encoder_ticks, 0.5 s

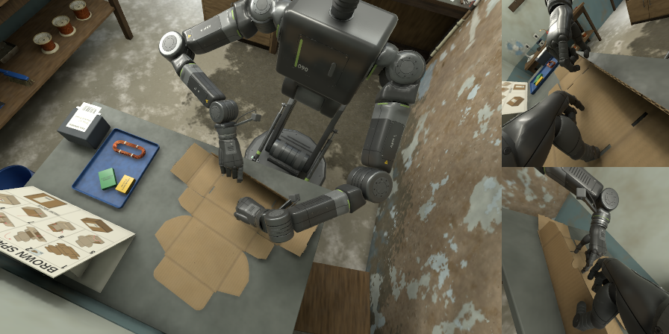R joints 58 49 -76 122 34 -46 39, 431 -69 55, 18 17 -97, 71 66 25, 29, tips 17 17 107, 16 77 108, 6 44 74, -10 40 66, -22 39 60. L joints 60 18 -56 66 86 -78 -67, 520 40 16, 2 -2 -100, 18 98 -1, 54, tips 12 0 124, 13 -92 125, 6 -46 63, -10 -43 56, -22 -42 51. Torso joints 274. Base. Camera 724 132 900, -37 -19 -91, -53 85 4
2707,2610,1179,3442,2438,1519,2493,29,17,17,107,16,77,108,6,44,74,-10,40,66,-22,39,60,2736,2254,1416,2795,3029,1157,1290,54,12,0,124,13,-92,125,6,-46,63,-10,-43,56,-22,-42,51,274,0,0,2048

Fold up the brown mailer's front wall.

2808,2555,1097,3261,2708,1630,2212,27,15,18,106,16,77,107,6,44,74,-10,40,66,-21,39,59,2726,2246,1407,2770,3025,1159,1274,38,15,-11,125,16,-83,126,6,-45,64,-10,-43,56,-22,-42,51,273,0,0,2048
